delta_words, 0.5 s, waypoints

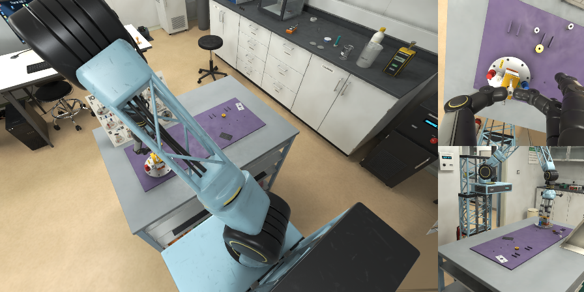R -326 773 576, -1 100 -1, 65 1 76, 8, tips 0 -18 157, 30 96 176, 0 13 160, -30 96 176. Base. Camera 913, 0 80 61, 100 0 0

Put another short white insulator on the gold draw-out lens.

R down 12 away 1 tipnear 1 tipleft 1 close 8t500504498i500500500m500493497r500500500 B500500500
